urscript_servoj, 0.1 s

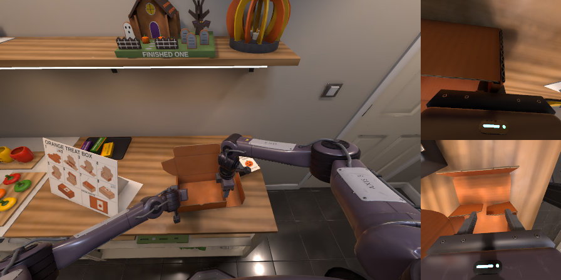R joints 68 26 -98 75 -68 -12 47, 484 -118 79, -3 3 -100, -100 -1 3, 65. L joints 30 33 -73 86 -10 -53 84, 514 109 24, 55 1 -84, -1 100 0, 10. Torso joints 931. Base. Head -7 46. Camera 133 -8 784, 69 -9 -72, -12 -99 0
servoj([1.1955, 0.4553, -1.7018, 1.3126, -1.1897, -0.2030, 0.8196]) # right
rq_move(104) # right
servoj([0.5265, 0.5780, -1.2789, 1.5060, -0.1689, -0.9328, 1.4738]) # left
rq_move(231) # left
set_torso([0.931])
set_base([0.000, 0.000, 0.0000])
set_head([-0.1216, 0.7996])

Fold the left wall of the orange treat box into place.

servoj([1.1848, 0.4525, -1.7126, 1.3016, -1.1716, -0.2131, 0.8080]) # right
rq_move(102) # right
servoj([0.5394, 0.5829, -1.3184, 1.5069, -0.1087, -0.9300, 1.4553]) # left
rq_move(236) # left
set_base([0.000, 0.000, 0.0005])
